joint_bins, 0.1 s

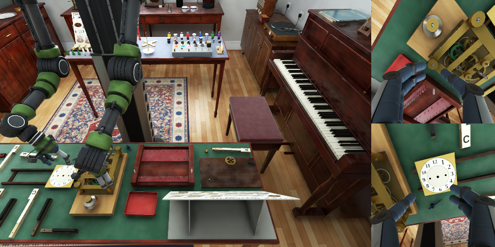R joints 3 1 87 40 -85 92, 477 -171 915, 0 0 -100, -14 -99 0, 67, tips 0 -44 146, 12 41 147, -12 40 147. L joints -11 33 44 29 -105 48, 579 70 935, 0 0 -100, -80 -60 0, 28, tips 0 23 146, 12 -22 146, -12 -22 147. Torso joints 817. Base. Camera 980 401 1655, -71 0 -71, 1 100 -1

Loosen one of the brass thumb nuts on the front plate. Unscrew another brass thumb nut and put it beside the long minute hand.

125 125 133 127 133 137 96 128 131 128 128 125 128 128 125 128 128 128 128 128 128 128 58 128 128 128 128 128 128 128 128 128 128 128 128 128
